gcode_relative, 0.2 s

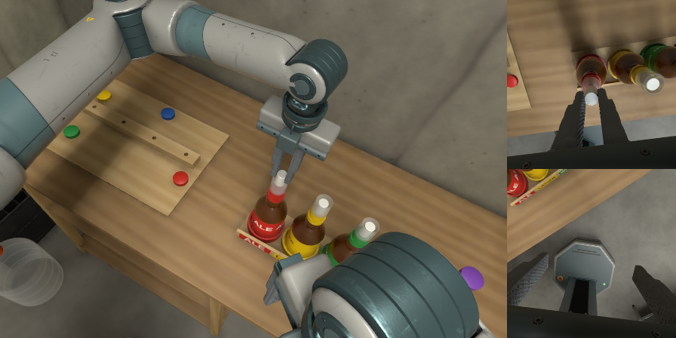R 442 -4 387, 0 0 -100, 0 -100 0, 128. L 581 297 275, 0 0 -100, 63 -78 0, 20. Base. Camera 334 -6 848, 28 48 -83, 92 -37 10

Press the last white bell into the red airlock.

T2 G91 G1 X0.2 Y-0.1 Z-5.2 A0.0 B0.0 C0.0 S0.0
